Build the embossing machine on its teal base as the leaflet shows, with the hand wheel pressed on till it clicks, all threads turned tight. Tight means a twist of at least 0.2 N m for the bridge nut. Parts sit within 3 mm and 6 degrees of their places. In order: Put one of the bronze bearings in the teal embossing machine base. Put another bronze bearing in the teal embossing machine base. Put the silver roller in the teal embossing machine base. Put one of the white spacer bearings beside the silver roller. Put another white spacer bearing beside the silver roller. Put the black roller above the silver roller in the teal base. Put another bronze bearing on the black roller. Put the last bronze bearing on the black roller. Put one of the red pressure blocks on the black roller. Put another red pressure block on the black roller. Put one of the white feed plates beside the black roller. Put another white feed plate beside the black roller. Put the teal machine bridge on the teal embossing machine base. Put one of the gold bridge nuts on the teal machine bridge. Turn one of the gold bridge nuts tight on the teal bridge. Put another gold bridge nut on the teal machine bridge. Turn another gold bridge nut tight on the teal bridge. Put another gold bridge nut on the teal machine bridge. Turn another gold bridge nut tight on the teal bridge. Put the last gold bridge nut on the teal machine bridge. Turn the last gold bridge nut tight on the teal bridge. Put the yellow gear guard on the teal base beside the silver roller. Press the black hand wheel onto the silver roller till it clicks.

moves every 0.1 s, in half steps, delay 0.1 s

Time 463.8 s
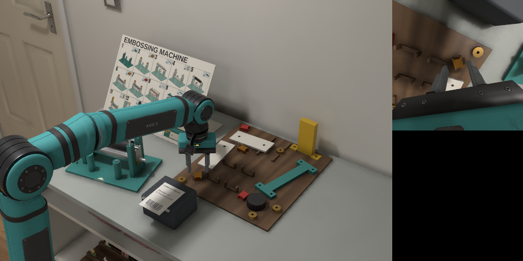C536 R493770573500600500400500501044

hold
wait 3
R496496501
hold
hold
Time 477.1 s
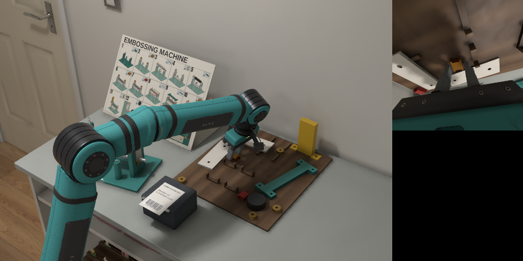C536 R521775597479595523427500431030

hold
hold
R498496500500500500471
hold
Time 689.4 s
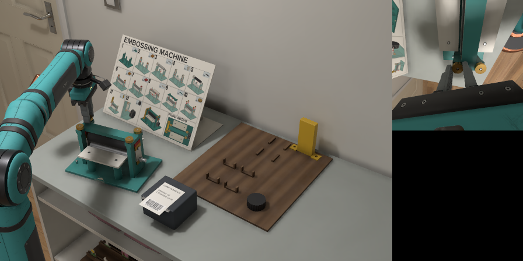C536 R406742607500600500474500404024

R500498498500642498500
R500498498502642498500
R500498498502642498500
R500498498502642498500
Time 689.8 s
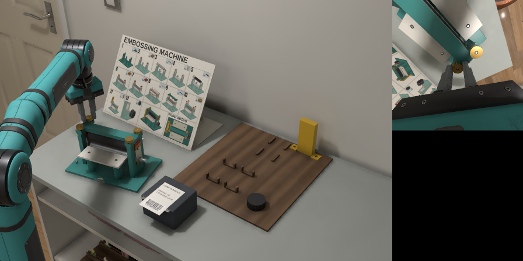C536 R406742607500600499412500453024

R500498498502642498500
R500498498500642498500
R500498498500642498500
R500498498500642498500
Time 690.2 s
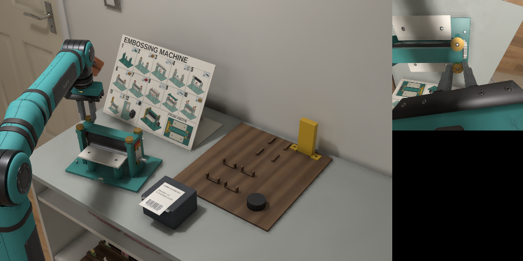C536 R406742607500600500405500531024

R500498498500642498500
R500498498500642498500
R500498498500642498500
R500498498498642498500
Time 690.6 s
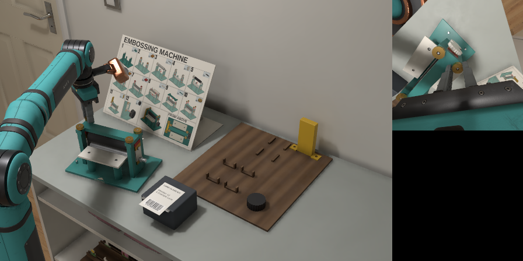C536 R406742607500600500466500594024

R500498498498642500500
R500498498498642500500
R500498498500642500500
R500498498500642500500
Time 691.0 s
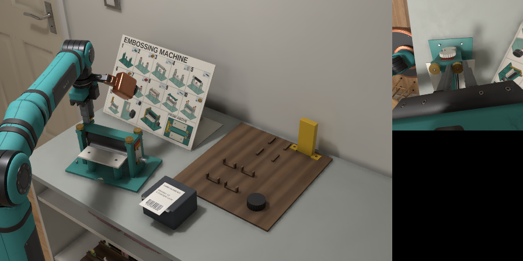C536 R406742607500600500545500589024

R500498498500642500500
R500498498500642500500
R500498498500632500500
R500498498500592500500
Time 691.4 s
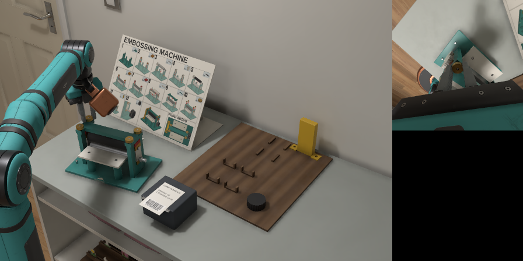C536 R406742607500600501595500530024

R500496498500550500500
hold
hold
hold
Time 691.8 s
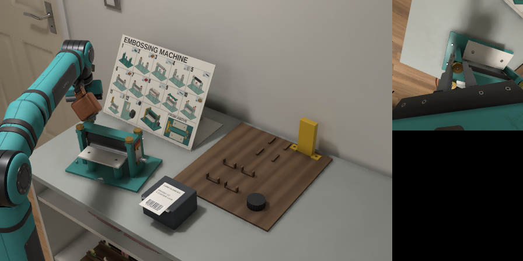C536 R406742607500600500600500509024

R500496498500500500510
R500496498500500500509
R500498498
R500500498500470500500
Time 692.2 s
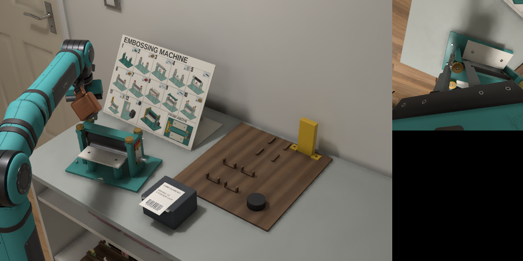C536 R406742607500600500600500509033

R500498498500426500500
R500498498500384500500
R498498498500362500500
R498498498500356500500
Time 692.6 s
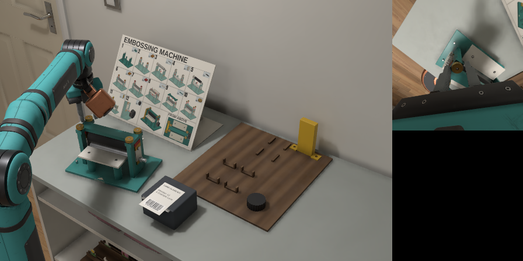C536 R406742607500600500582500557033

R498498498500354500500
R500498498500354500500
R500498498500352500500
R500498498500352500500
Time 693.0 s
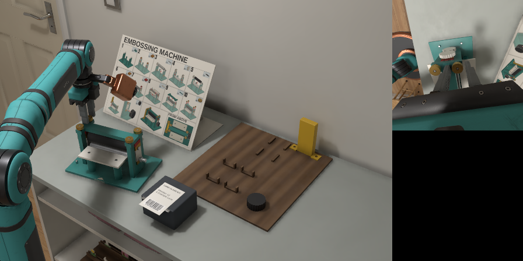C536 R406742607500600499523501597033

R500498498502352500500
R501498496502354500500
R501498496502354500500
R501496496500354500500
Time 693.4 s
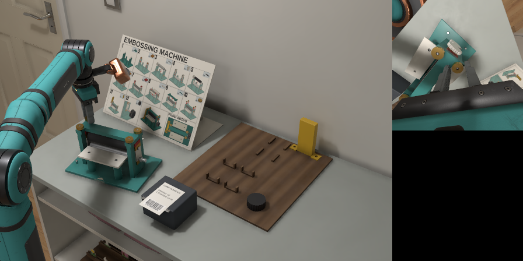C536 R406742607500600499435501576033

R500498498500352500500
R500498498500352502500
R500498498500352502500
R500498498500354502500
